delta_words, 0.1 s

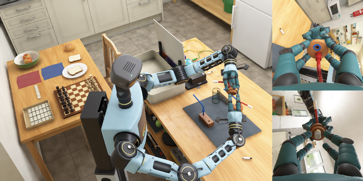R 354 1053 1136, 14 -41 90, -15 -91 -39, 25, tips 18 -21 131, 19 21 131, -19 21 131, -19 -21 131. L 353 1034 1180, -13 41 -90, -42 -85 -33, 34, tips 19 25 130, 19 -25 130, -19 -24 130, -19 25 130. Base. Camera 1394, -8 64 77, 99 13 0

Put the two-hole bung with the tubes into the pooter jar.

R left 5 up 9 near 4 tipnear 5 cw 13 tipright 29 open 1t500499500i500500500m500499500r500501500 L down 5 away 3 tipaway 4 ccw 13 tipleft 29 close 15t499476491i503540479m503540477r503460478 B500500500
